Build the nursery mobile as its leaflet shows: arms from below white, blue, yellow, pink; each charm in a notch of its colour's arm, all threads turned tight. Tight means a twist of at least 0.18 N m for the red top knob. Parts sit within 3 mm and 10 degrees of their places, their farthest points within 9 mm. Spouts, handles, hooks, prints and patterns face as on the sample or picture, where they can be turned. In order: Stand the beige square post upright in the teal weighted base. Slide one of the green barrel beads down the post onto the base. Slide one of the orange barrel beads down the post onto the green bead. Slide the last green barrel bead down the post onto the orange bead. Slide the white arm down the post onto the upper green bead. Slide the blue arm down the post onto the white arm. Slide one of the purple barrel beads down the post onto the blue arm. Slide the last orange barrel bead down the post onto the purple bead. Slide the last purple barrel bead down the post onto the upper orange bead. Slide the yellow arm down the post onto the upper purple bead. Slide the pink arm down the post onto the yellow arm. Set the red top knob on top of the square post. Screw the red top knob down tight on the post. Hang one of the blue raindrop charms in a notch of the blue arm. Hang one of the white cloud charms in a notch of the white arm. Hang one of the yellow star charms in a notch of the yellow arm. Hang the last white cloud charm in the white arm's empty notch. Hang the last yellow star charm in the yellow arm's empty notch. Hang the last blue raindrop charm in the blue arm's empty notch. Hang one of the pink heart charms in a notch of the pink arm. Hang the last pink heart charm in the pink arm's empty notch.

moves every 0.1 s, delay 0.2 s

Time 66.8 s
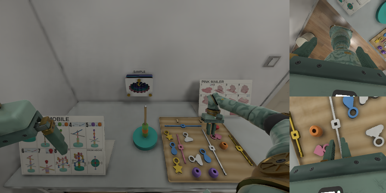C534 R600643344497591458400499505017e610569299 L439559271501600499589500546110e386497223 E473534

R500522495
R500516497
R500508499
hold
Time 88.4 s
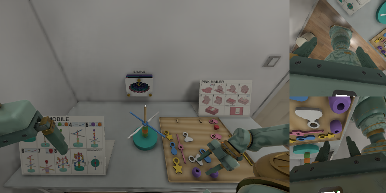C534 R564637300434574484524501403047e625536278 L439559271501600499589500546110e386497223 E473534

R490523497
R494520497
R497515499
R499508499
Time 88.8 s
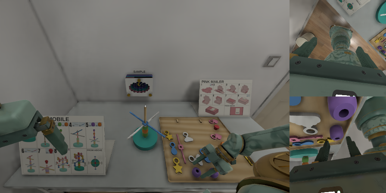C534 R560646299434574484524500403047e623543284 L439559271501600499589500546110e386497223 E473534

hold
hold
R500500500500500499460
R500500500500500500460
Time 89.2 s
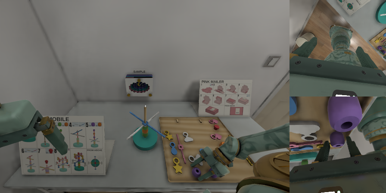C534 R559649299434574484524501403047e623544285 L439559271501600499589500546110e386497223 E473534

R500499500500499500463
hold
R500500499500500500500
hold
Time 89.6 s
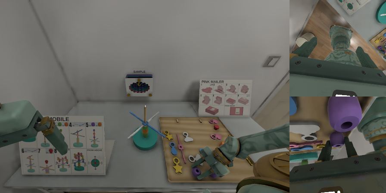C534 R559649299435574484525500403036e623544285 L439559271501600499589500546110e386497223 E473534

hold
R499488500
R498475501
R492465506500499500500
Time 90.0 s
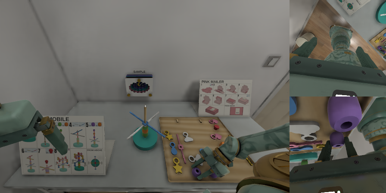C534 R559649299435574484524500403036e623543285 L439559271501600499589500546110e386497223 E473534

R483461512500498500500
R475461519500496500500
R469463524499495501500
R466464526499495501500e497508509
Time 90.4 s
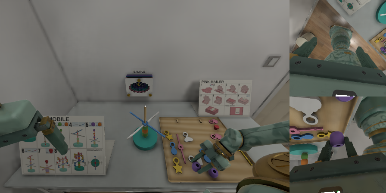C534 R554634302436575483526501404036e624536282 L439559271501600499589500546110e386497223 E473534

R465465526500495501500
R465465526501495500500
R466465526500496500500
R466464526500496500500
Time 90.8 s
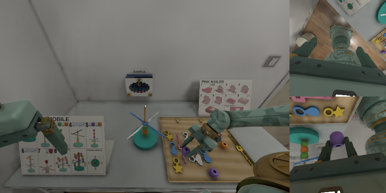C534 R542620312436574478533500406036e623538285 L439559271501600499589500546110e386497223 E473534

R466465526500495501500
R466465526500495501500
R465465526500496501500
R465465526500496500500
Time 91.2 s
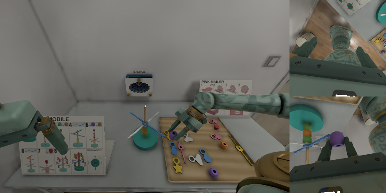C534 R528605323438574474539500408036e618546294 L439559271501600499589500546110e386497223 E473534

R466465526500495500500e466512535
R466464526500495500500
R466464526501496500500
R469468524501496500500
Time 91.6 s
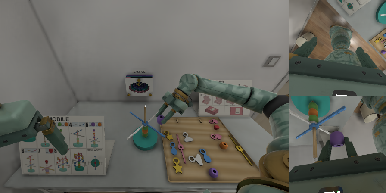C534 R513590334440574469546500411036e605554309 L439559271501600500589500546110e386497223 E473534

R473472520500496501500
R479478515
R486485511500499500500
R494492505
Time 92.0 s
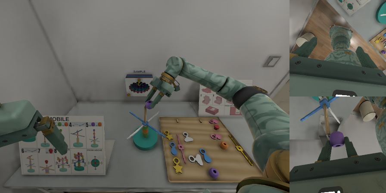C534 R499575345442574465552500415036e586553323 L439559271501600500589500546110e387497223 E473534

R498497501
hold
hold
R500506500
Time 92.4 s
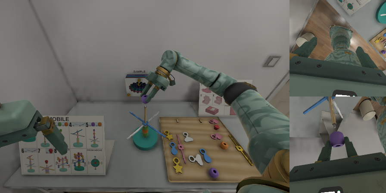C534 R496572347443574465552500415036e584552324 L439559271501600499589500546110e386497223 E473534

R500511500
R500512500
R500510500
R500509499
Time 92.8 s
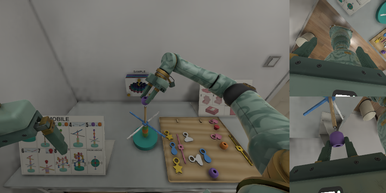C534 R496575347443574464552500415036e584553324 L439559271501600499589500546110e386497223 E473534

R500509499
R500509500
R501508500
R501505499
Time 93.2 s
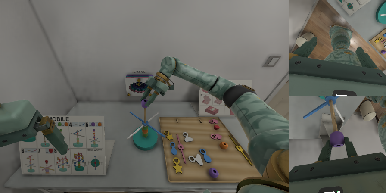C534 R496579347443574464552500415036e584555323 L439559271501600499589500546110e386497223 E473534

R500502499
hold
hold
R500508499
R500517499
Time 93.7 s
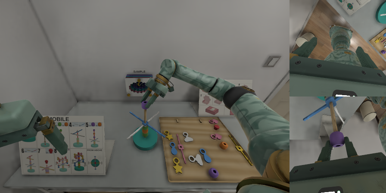C534 R496581347443574465552500415036e584556323 L439559271501600499589500546110e386497223 E473534

R501526499501500500500
R501532499
R500536499
R500537500
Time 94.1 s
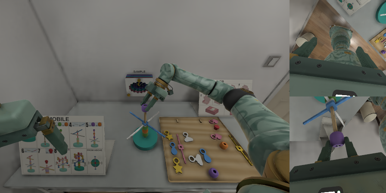C534 R496588347443574465552500415036e585558322 L439559271501600499589500546110e386497223 E473534

R500533500
R500527500
R500519500
R500513499500500500514
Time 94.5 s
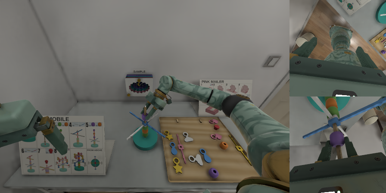C534 R496605347443574465552500415036e585565321 L439559271501600499589500546110e386497223 E473534

R500506499
hold
hold
hold
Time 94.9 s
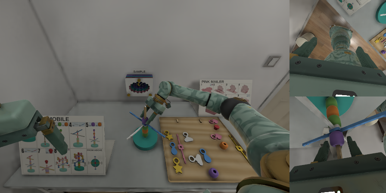C534 R496609347443574465552500415050e584566321 L439559271501600499589500546110e386497223 E473534

hold
R509494505
R519490511
R530490512500502497500
R537494510499505492500
R539501504498507488500
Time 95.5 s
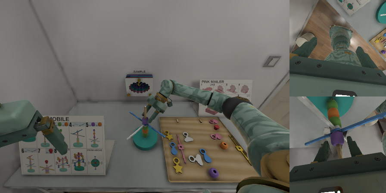C534 R501607350443574465552500415050e588564320 L439559271501600499589500546110e386497223 E473534

R538509498498509485497
R537513495498510483500
R537513495498510483500
R537513495498510483500
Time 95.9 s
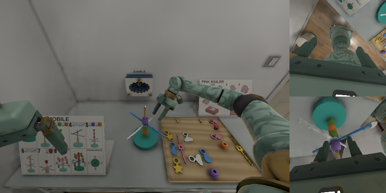C534 R516608352452582469543491410049e594560317 L439559271501600499589500546110e386497223 E473534

R538513495498510483500
R538512494498510483500
R538512494498510483500
R538512494498510483500
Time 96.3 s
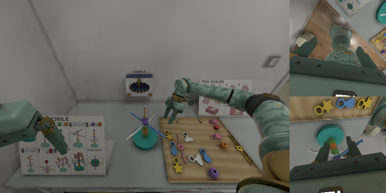C534 R531614350468591472525480405047e600557313 L439559271501600499589500546110e386497223 E473534

R538512494498510483500
R538512494498510483500
R538511494498510483500
R538511494498510483500
